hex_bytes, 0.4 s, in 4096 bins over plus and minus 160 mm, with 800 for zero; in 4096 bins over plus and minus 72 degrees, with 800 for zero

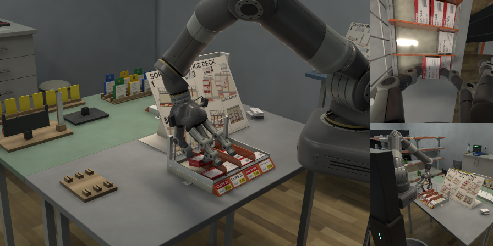R 57 596 1220, 30 95 -8, 67 -27 -69, 43, tips 0 -35 175, 30 114 166, 0 32 178, -30 113 166. Base. Camera 680, 1 37 93, 100 -3 0

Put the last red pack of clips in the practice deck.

7D57AA915800800800D09800800800800800800800800800800800800800800800
